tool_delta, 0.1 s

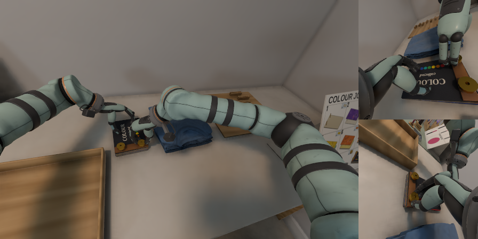R -71 419 330, 0 100 0, -99 0 16, 14, tips 9 26 104, 17 54 105, 3 51 104. L -142 425 394, 31 93 -20, -64 5 -77, 49, tips 16 -11 104, 18 -73 105, 5 -72 104. Base. Head -24 26. Camera 454, 9 68 73, 99 -13 0

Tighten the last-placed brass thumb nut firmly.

R499501500500500517486t508527488i500480492m500494497 L496502515499501500505t496504501i500500500m498500501 E500500
